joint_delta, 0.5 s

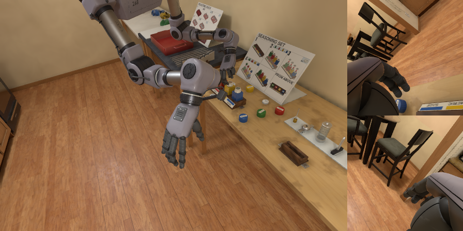R joints 31 5 74 -35 -96 85, 576 -420 323, 13 -3 -99, -2 -100 3, 96, tips 15 -12 123, 26 105 124, 5 106 125, -16 106 122, -40 102 103. L joints -9 12 107 48 -79 -92, 383 233 149, 30 2 -95, -3 100 1, 58, tips 15 -10 125, 24 -83 125, 5 -83 125, -11 -40 66, -27 -38 59. Torso joints 779. Base. Camera 833 -738 809, -53 55 -64, 79 60 -13

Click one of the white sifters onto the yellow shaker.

R502500498499501501500 L289475556443786768501t500500500i500500500m500500500r500500500l500500500 B500500500
